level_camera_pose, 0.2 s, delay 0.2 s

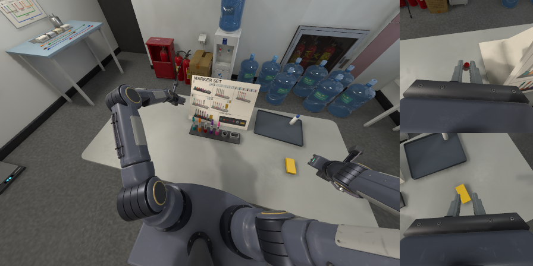R 508 553 213, 36 79 50, 81 0 -58, 25. L -126 680 744, 33 73 60, 88 0 -48, 14. Base. Head 14 56. Camera 760, 0 83 56, 100 0 0
R627638303536579550581500442025 L468670436533573560588500452014 B500500500 E500500

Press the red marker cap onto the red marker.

L463653418532573560588500453000 E499500
